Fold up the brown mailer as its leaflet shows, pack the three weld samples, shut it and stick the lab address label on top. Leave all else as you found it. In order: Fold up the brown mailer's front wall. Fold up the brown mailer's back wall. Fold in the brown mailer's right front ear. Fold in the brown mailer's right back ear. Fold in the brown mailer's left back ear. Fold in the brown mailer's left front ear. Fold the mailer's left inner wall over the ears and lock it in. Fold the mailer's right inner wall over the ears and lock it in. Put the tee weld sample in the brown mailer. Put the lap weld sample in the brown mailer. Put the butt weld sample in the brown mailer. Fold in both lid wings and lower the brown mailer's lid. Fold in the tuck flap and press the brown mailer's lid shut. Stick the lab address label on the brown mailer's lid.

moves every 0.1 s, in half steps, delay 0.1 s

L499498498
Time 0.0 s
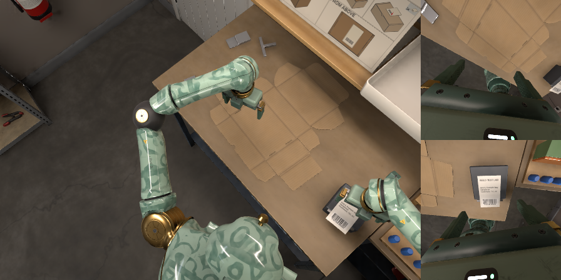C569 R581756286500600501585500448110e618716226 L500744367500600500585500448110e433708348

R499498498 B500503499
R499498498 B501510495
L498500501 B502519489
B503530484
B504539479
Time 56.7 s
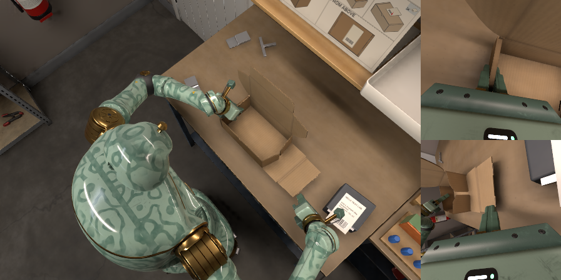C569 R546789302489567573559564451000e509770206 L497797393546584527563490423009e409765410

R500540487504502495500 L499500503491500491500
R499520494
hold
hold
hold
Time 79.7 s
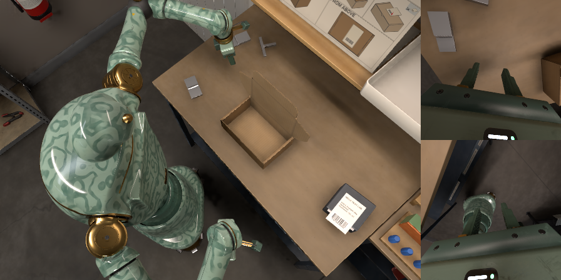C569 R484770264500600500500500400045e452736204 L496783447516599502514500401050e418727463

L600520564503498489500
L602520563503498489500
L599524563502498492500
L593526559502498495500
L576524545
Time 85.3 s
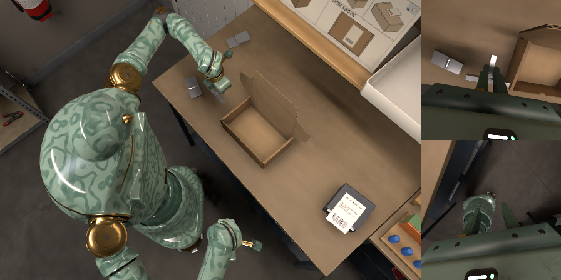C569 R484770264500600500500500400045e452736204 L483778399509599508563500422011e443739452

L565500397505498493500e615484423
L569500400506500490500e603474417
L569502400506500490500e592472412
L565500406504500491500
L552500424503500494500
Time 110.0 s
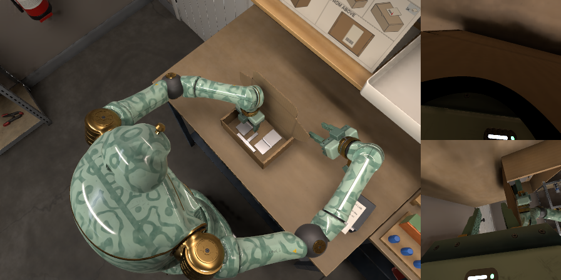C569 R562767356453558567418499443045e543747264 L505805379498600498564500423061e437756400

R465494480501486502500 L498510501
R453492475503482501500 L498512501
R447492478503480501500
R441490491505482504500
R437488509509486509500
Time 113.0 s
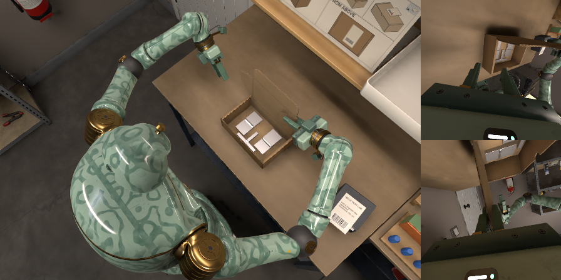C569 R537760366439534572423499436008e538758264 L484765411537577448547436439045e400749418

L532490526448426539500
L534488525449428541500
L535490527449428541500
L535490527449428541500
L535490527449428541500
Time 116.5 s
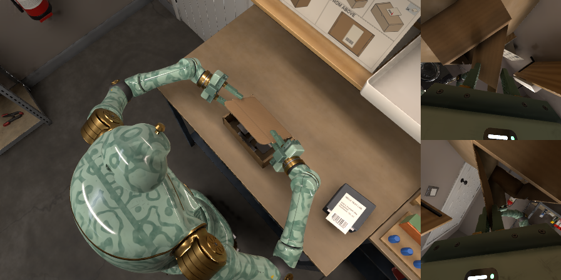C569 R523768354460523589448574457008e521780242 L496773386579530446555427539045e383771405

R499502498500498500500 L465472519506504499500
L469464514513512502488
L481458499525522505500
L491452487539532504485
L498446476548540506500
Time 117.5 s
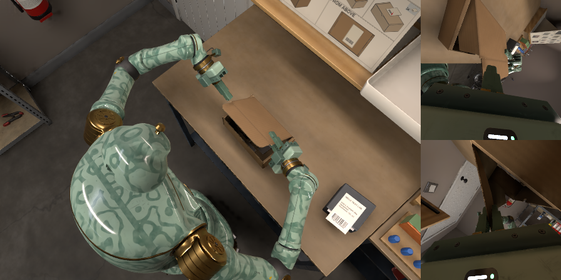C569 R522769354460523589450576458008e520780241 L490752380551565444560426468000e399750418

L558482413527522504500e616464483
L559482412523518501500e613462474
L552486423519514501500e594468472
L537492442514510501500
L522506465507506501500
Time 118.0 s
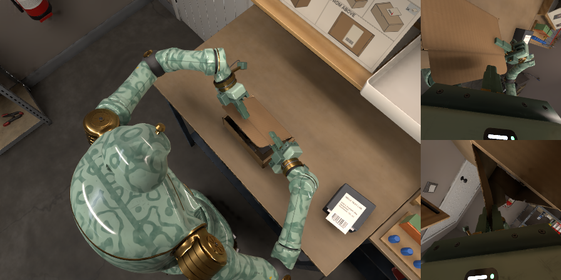C569 R522769354459523589450576458008e520780241 L505747358538580453552440440000e430739413

L513516482502504499500
L503514494500502500500
hold
hold
hold
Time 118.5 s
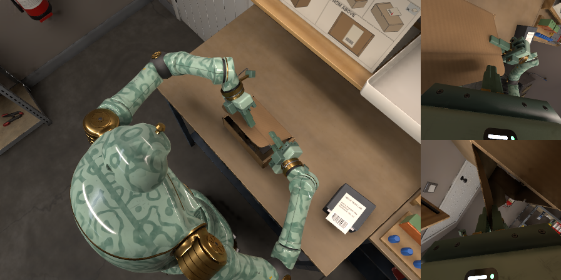C569 R522769354459523589450576458008e520780241 L507749355537581454551442437000e432739411

L491506491501500497500
R500502500 L483514484503500496500
R499502498502500499500 L475526479504498495500
L473538478505498493500
R499502498502500499500 L477548483505498493500
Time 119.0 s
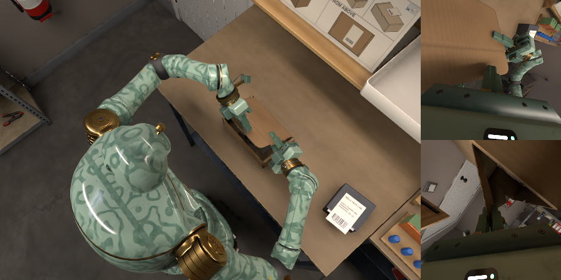C569 R522769354460522589451576458008e520781241 L503753351540581457550441436000e430742412

L484556488507498492500e477552492
R500500500502502499500 L496562497511494487500e476558485
R497500499504502498500 L507564505516492483500e474560482
R494504497506500494500 L516560514518492479500
R490510494512500489500 L522560515516492480500
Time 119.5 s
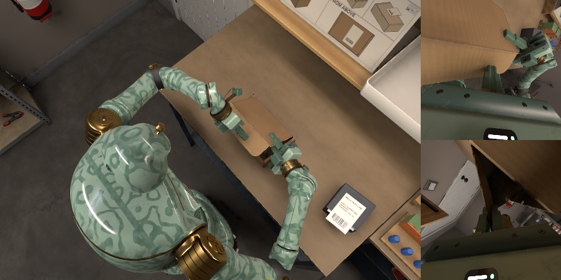C569 R522770353461522590453579460008e518781240 L502767350551579466545441433000e424754410

R484522491522498477500 L516560514514494484500
R479534486530498468500 L507556505508496489500
R480536488528498467500 L497546499504498495500
R484530491524498473500 L494536497
R490518494513496486500e465518503 L496520497
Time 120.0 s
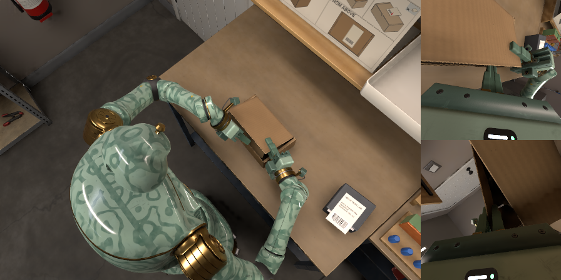C569 R520777351466512593474594478008e507788238 L503781351560575473541442430000e417766405

R493508495504496495500e484508504
Re496502500
hold
L501496502
L494482501498504505500
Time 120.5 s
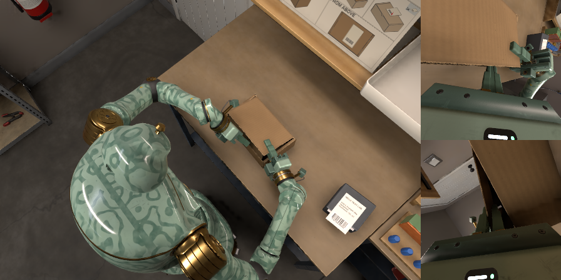C569 R519778351466510594479596482008e503791238 L503782350560576474542442430000e416768404

L488464499497508511500
R497500499 L491452505497508511500
L500452513498504508500
L512466527498504513500
L523480538497504520500
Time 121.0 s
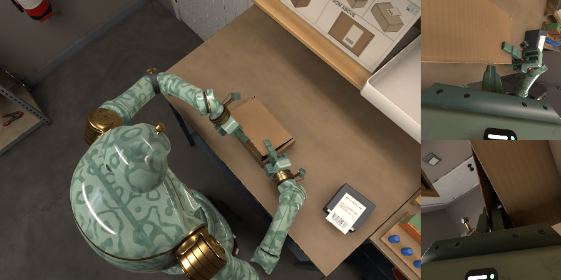C569 R519778351465510593479596482008e503791238 L502772353551580469543445429000e421758409

L527494542496506522500e531468504
R497500499501500502510 L527502542496506522500
L517514527498504517500
R501498497 L504522512498502510500
R507494483 L498516501
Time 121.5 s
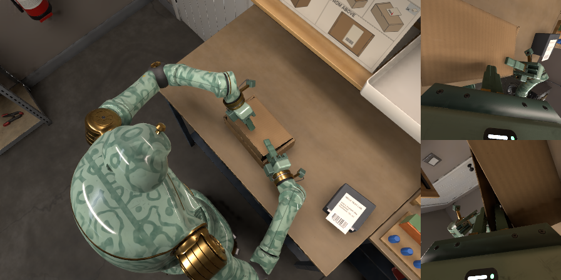C569 R519779351465510593479596482018e502791238 L507774361536586465549450428000e426752410

R513492466
R520492448
R522490440
R523488438
R526490438499498498500 L499504498
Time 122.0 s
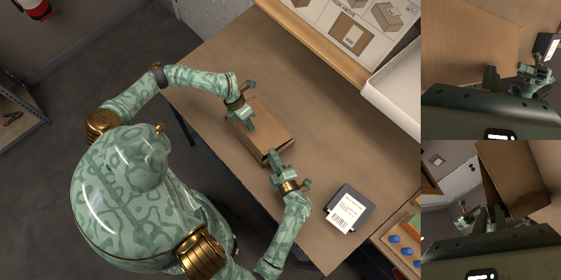C569 R523777340465510593479596482018e503788230 L507775361536586464549450429000e426753409

R533488446495492491500 L496516497
R542484455491486482500 L493530495
R555478464486478474500e575448496 L493538495
R567474464479470466500e592434510 L494540497
R574472465477468462500 L496538497
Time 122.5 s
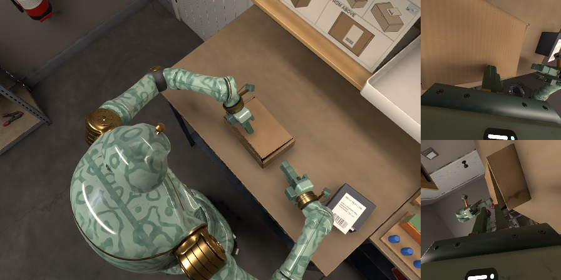C569 R536772326455527585500595470018e518775223 L506782360536586464549450429000e424757408

R572474466477468462500 L497534499
R561478470480474467500 L497522499
R542484477485482476500
R523490488493490488500
hold
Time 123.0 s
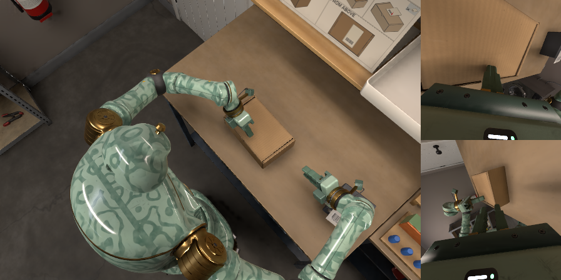C569 R550767319449550570529587460018e533761227 L506786360536586464549450429000e422760407

hold
hold
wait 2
R496500502
hold
hold
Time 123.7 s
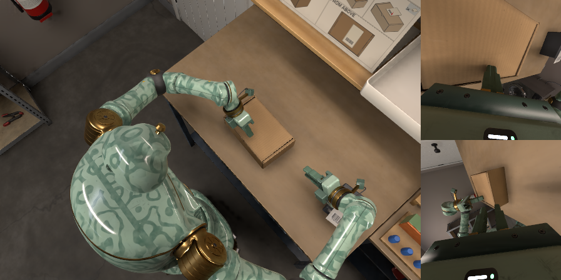C569 R549767320449550570529587460018e533761228 L506786360536586464549450429000e422760407

hold
L497504499
L497508499
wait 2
R507500480505506502504 L497486499
R518500457511516503500 L498464501
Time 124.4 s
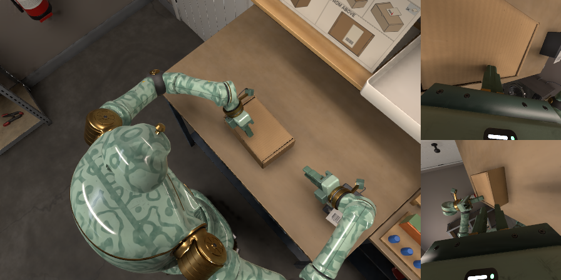C569 R550767318450549571528587460022e532761226 L506786360536586464549450429000e422760407

R530500425519526506500e452510423 L501448511502500504500
R539502404524532507506e436514414 L503446523506500506500
R544504392527536508500e424518418 L507458544508500511500
R547504389528536510500e421524433 L512470564510500515500
R546504387530536509500e420530452 L517476586513500520500
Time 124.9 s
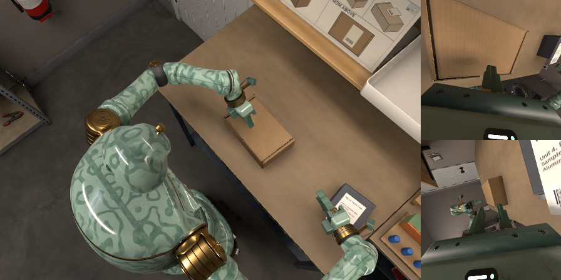C569 R560768295470529591513596474028e516765206 L507775369530590469552457426000e427748411

R546504387530536509504e426532467 L519478599517500523500
R544504388528536510500e434534483 L515482587516500521500
R543504393525534509500e443542503 L509488563512500514500
R535502413522528507500e459538513 L505492536506500508500
R525502437516520505500e474530516
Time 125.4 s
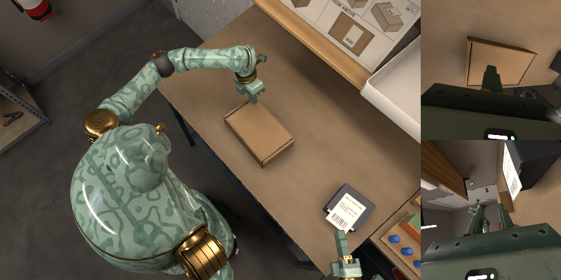C569 R570768269496506600502600494032e502772202 L511771387516596479557473423000e433737411

R513502468509512504500
hold
hold
R500500500
hold
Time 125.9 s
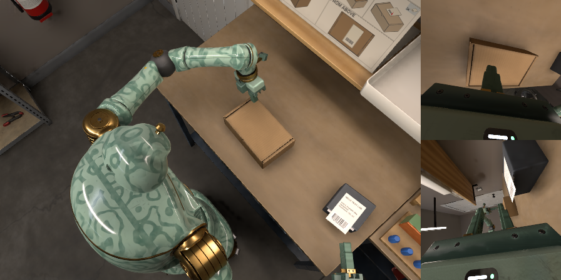C569 R573768264503500600500600500032e498776204 L511771388515597479558474422000e434736411

R500502500
R499516507502498499500
R499536514
R499554523500498500500
R498564526500498500500
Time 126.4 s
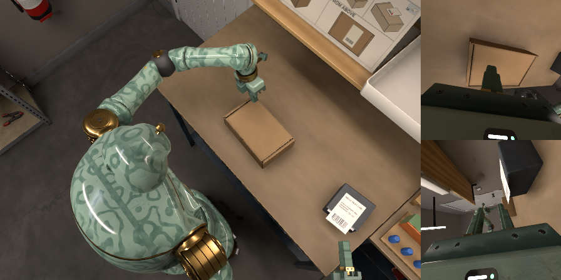C569 R573775266502500600500600500032e499778207 L511771388515597479558474422000e434737411

R498556530500498500500
R500538534500498500500
R500520538
R499508541
R498502539
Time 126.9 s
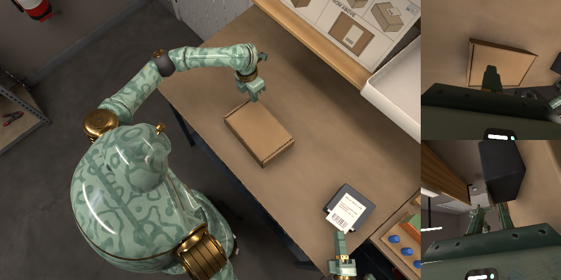C569 R573784274500499600500600501032e500782213 L511771388515597479558474422000e434737411

R498500535
R500498521
hold
hold
R499500498500500500468
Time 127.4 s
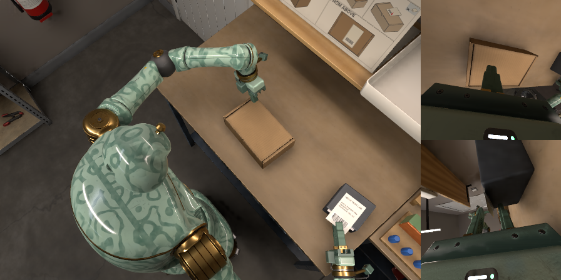C569 R573784280500499600500600501032e500784216 L511771388515597479558474422000e434737411

hold
hold
hold
hold
hold
hold
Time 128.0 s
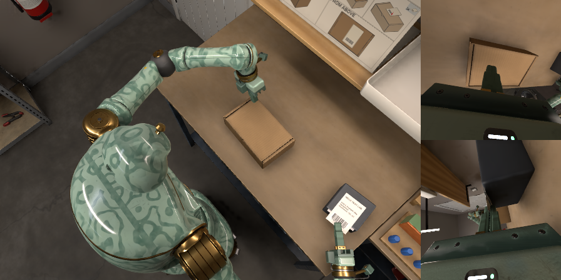C569 R573784280500500600501600500000e500783216 L511771388515597479558474422000e434737411

Re501490486
Re504480473
R490494490
R477484474e476500481
R469466462e465502478
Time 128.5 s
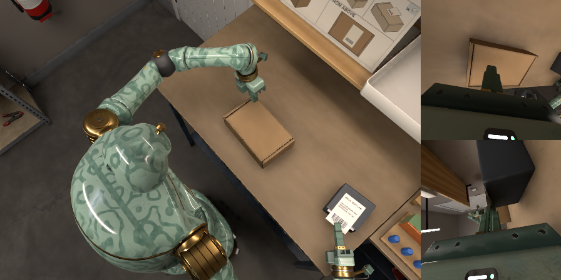C569 R571783278500500600500600500000e499781211 L511771388515597479558474423000e434737411

R469448464e469492471
R474432473500500500500
R479424482
R478432498
R476446515
